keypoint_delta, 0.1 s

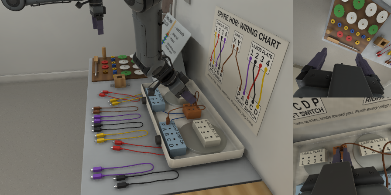R 174 488 759, 67 73 13, 19 0 -98, 11. L -253 374 1256, 0 100 0, 40 0 -91, 94. Base. Camera 589, 1 54 84, 100 -1 0

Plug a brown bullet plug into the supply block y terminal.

R501510498502500489498500511 L500500500
